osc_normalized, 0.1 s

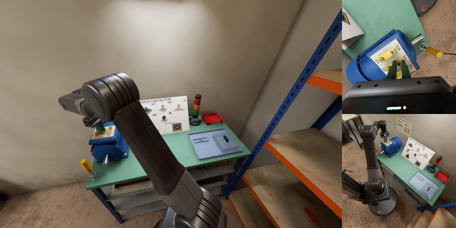R 233 599 248, 0 0 -100, -99 -11 0, 12. Base. Camera -89 36 739, 75 31 -59, 38 -93 0

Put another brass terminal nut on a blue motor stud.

[0.000, 0.000, 0.000, 0.000, 0.000, 0.000, 0.51, 0.000, 0.000, 0.000]
